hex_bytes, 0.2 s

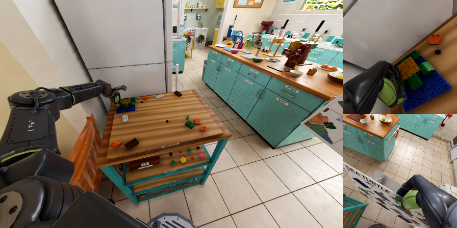R 642 73 133, -35 91 23, 93 32 18, 0, tips 15 40 124, 20 53 126, 4 54 126, -13 52 121, -27 51 109. L -367 486 652, 2 100 1, 21 0 -98, 11, tips 17 -29 106, 18 -65 107, 6 -45 64, -10 -43 57, -22 -42 51. Base. Head 24 41. Camera 1361, 0 66 75, 100 0 0

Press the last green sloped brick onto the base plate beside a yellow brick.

7FD804800800800800FEC8008008008008008008008008008008008008008008008087F984A800800800FFF8008008008008008008008007EF8018017F1800800800800800800800800
